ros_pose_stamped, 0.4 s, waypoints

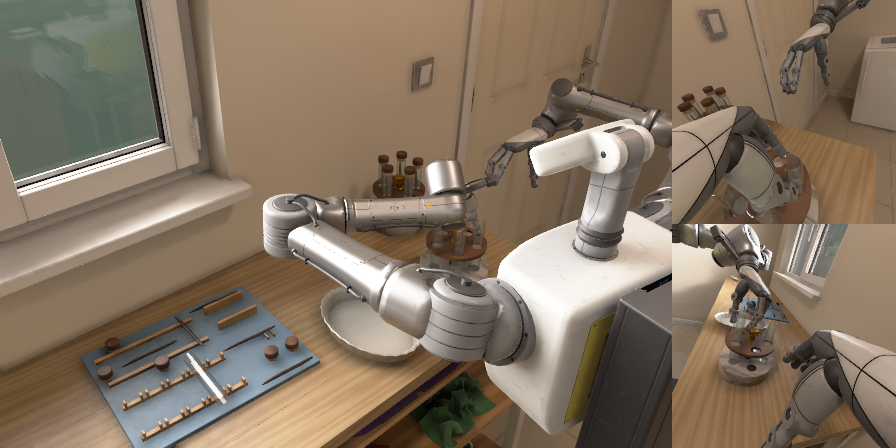R 559 -367 1025, -24 28 -93, 35 92 18, 104, tips 9 -10 133, 25 112 135, 6 113 135, -11 113 131. L 472 -159 1012, -21 -36 -91, -85 53 -2, 20, tips 14 -25 134, 17 -76 135, 7 -46 77, -11 -44 69. Base. Camera -424 741 1799, 73 -42 -54, -51 -86 -1
right_pose: {position: {x: 0.5594, y: -0.3670, z: 1.0249}, orientation: {x: -0.162, y: -0.969, z: -0.119, w: 0.146}}
right_gripper: {position: 0.1037}
right_thumb: {thumb_x: 0.0088, thumb_y: -0.0100, thumb_z: 0.1331}
right_index: {index_x: 0.0249, index_y: 0.1123, index_z: 0.1349}
right_middle: {middle_x: 0.0065, middle_y: 0.1127, middle_z: 0.1353}
right_ring: {ring_x: -0.0113, ring_y: 0.1131, ring_z: 0.1313}
left_pose: {position: {x: 0.4718, y: -0.1591, z: 1.0123}, orientation: {x: 0.471, y: -0.855, z: 0.111, w: 0.184}}
left_gripper: {position: 0.0200}
left_thumb: {thumb_x: 0.0144, thumb_y: -0.0250, thumb_z: 0.1339}
left_index: {index_x: 0.0166, index_y: -0.0763, index_z: 0.1354}
left_middle: {middle_x: 0.0071, middle_y: -0.0463, middle_z: 0.0772}
left_ring: {ring_x: -0.0106, ring_y: -0.0441, ring_z: 0.0690}
base: {forward: 0.0000, left: 0.0000, turn_left: 0.000}

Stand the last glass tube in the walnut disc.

right_pose: {position: {x: 0.5592, y: -0.3670, z: 1.0250}, orientation: {x: -0.162, y: -0.969, z: -0.119, w: 0.146}}
right_thumb: {thumb_x: 0.0088, thumb_y: -0.0099, thumb_z: 0.1331}
right_index: {index_x: 0.0249, index_y: 0.1122, index_z: 0.1349}
right_middle: {middle_x: 0.0065, middle_y: 0.1127, middle_z: 0.1354}
right_ring: {ring_x: -0.0114, ring_y: 0.1130, ring_z: 0.1314}
left_pose: {position: {x: 0.4726, y: -0.1582, z: 1.0215}, orientation: {x: 0.471, y: -0.855, z: 0.111, w: 0.184}}
left_gripper: {position: 0.0189}
left_thumb: {thumb_x: 0.0144, thumb_y: -0.0269, thumb_z: 0.1339}
left_index: {index_x: 0.0166, index_y: -0.0743, index_z: 0.1354}
left_middle: {middle_x: 0.0071, middle_y: -0.0472, middle_z: 0.0798}
left_ring: {ring_x: -0.0106, ring_y: -0.0438, ring_z: 0.0705}
base: {forward: -0.0001, left: 0.0000, turn_left: 0.000}
